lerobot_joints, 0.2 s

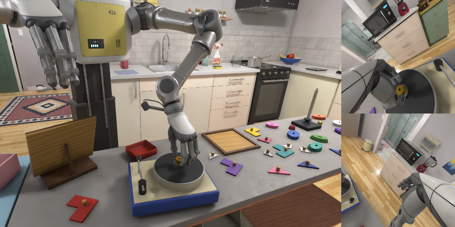R joints 56 77 -35 110 -111 79 -136, 608 -320 423, 0 0 -100, 100 0 0, 104, tips 9 -10 133, 25 112 135, 7 113 135, -11 113 131. L joints 84 27 -117 97 29 -53 116, 653 -19 123, 0 2 -100, -99 14 0, 34, tips 14 -25 134, 25 -75 135, 6 -76 135, -11 -76 131. Torso joints 846. Camera 1049 -419 504, -69 62 -37, 66 75 3
{"right_j1.pos": 55.8, "right_j2.pos": 77.2, "right_j3.pos": -35.3, "right_j4.pos": 109.8, "right_j5.pos": -111.1, "right_j6.pos": 79.0, "right_j7.pos": -136.5, "right_grip.pos": 100, "right_thumb_x.pos": 8.8, "right_thumb_y.pos": -9.9, "right_thumb_z.pos": 133.1, "right_index_x.pos": 24.9, "right_index_y.pos": 112.2, "right_index_z.pos": 134.9, "right_middle_x.pos": 6.5, "right_middle_y.pos": 112.7, "right_middle_z.pos": 135.3, "right_ring_x.pos": -11.4, "right_ring_y.pos": 113.1, "right_ring_z.pos": 131.3, "left_j1.pos": 83.8, "left_j2.pos": 27.3, "left_j3.pos": -117.3, "left_j4.pos": 97.4, "left_j5.pos": 29.4, "left_j6.pos": -53.4, "left_j7.pos": 116.5, "left_grip.pos": 33, "left_thumb_x.pos": 14.4, "left_thumb_y.pos": -25.2, "left_thumb_z.pos": 134.1, "left_index_x.pos": 24.5, "left_index_y.pos": -75.4, "left_index_z.pos": 135.2, "left_middle_x.pos": 5.9, "left_middle_y.pos": -76.0, "left_middle_z.pos": 135.4, "left_ring_x.pos": -11.1, "left_ring_y.pos": -76.3, "left_ring_z.pos": 131.4, "t1.pos": 846.5}

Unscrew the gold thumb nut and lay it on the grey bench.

{"right_j1.pos": 55.7, "right_j2.pos": 77.2, "right_j3.pos": -35.3, "right_j4.pos": 109.8, "right_j5.pos": -111.2, "right_j6.pos": 79.0, "right_j7.pos": -136.5, "right_grip.pos": 100, "right_thumb_x.pos": 8.8, "right_thumb_y.pos": -9.9, "right_thumb_z.pos": 133.1, "right_index_x.pos": 24.9, "right_index_y.pos": 112.2, "right_index_z.pos": 134.9, "right_middle_x.pos": 6.5, "right_middle_y.pos": 112.7, "right_middle_z.pos": 135.3, "right_ring_x.pos": -11.4, "right_ring_y.pos": 113.1, "right_ring_z.pos": 131.4, "left_j1.pos": 83.7, "left_j2.pos": 31.9, "left_j3.pos": -119.8, "left_j4.pos": 93.8, "left_j5.pos": 19.3, "left_j6.pos": -29.1, "left_j7.pos": 99.9, "left_grip.pos": 33, "left_thumb_x.pos": 14.5, "left_thumb_y.pos": -25.1, "left_thumb_z.pos": 134.2, "left_index_x.pos": 24.5, "left_index_y.pos": -75.3, "left_index_z.pos": 135.2, "left_middle_x.pos": 5.9, "left_middle_y.pos": -75.9, "left_middle_z.pos": 135.5, "left_ring_x.pos": -11.1, "left_ring_y.pos": -75.8, "left_ring_z.pos": 131.3, "t1.pos": 846.8}
